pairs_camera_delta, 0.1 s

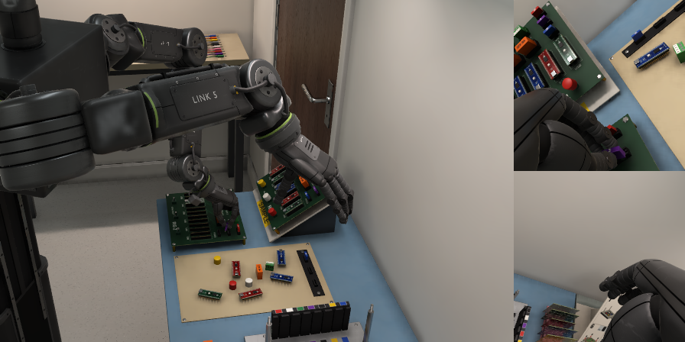R 80 49 893, -3 84 54, 97 16 -19, 81, tips 13 -10 103, 18 89 104, 3 90 105, -11 90 102, -24 88 86. L -80 136 1581, 0 85 52, -96 14 -23, 0, tips 13 -34 104, 21 -45 106, 6 -46 106, -9 -36 47, -19 -35 43. Base. Camera 1020, 3 -84 -54

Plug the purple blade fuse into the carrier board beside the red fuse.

R: position x=+0 y=+0 z=+0 rotation rx=+0.1 ry=+0.0 rz=+0.0 | L: position x=-15 y=+1 z=+1 rotation rx=-1.4 ry=-0.9 rz=-4.8 thumb thumb_x=+1 thumb_y=-10 thumb_z=-4 index index_x=-2 index_y=+7 index_z=-3 middle middle_x=+0 middle_y=+6 middle_z=-3 ring ring_x=+0 ring_y=+1 ring_z=+1 little little_x=+0 little_y=+0 little_z=+0 | base forward=+0 left=+0 turn_left=+0.0
